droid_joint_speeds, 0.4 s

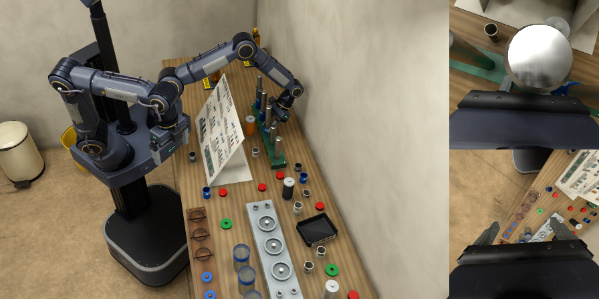R joints -45 17 -25 80 -11 91 21, 425 -132 434, 0 0 -100, 0 100 0, 110. L joints 43 52 -7 68 3 77 18, 376 479 55, -22 -50 -84, -91 41 0, 39. Torso joints 574. Base. Camera 1163 -708 1416, -45 51 -73, 76 65 -2

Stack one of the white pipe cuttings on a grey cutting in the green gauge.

[0.00, 0.00, 0.00, 0.00, 0.00, 0.00, 0.00, 0.00, -0.01, -0.04, 0.00, 0.02, 0.00, 0.02, 0.01, 0.53, 0.000, 0.000, 0.000, 0.000]
